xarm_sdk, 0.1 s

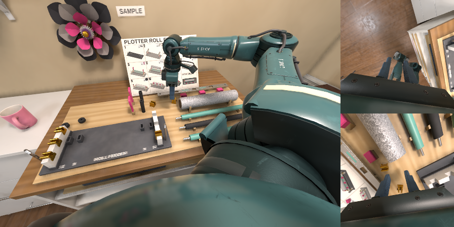R 417 -401 948, -1 1 -100, -66 75 1, 38. L 331 330 1051, 0 0 -100, 34 -94 0, 32. Base. Head -45 45. Camera 87 -58 1295, 50 -50 -71, -71 -71 0
right.set_servo_cartesian([417.3, -401.4, 948.2, 179.3, 0.0, -138.9])
right.set_gripper_position(297)
left.set_servo_cartesian([330.6, 330.4, 1051.2, 179.9, -0.2, 20.1])
left.set_gripper_position(250)
base.move(0.0, 0.0, 0.0)
head.move(-45.0, 45.1)

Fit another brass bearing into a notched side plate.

right.set_servo_cartesian([437.0, -433.8, 918.2, 179.8, 0.1, -141.9])
left.set_servo_cartesian([330.6, 330.6, 1051.1, 180.0, -0.1, 20.1])
head.move(-44.9, 45.1)
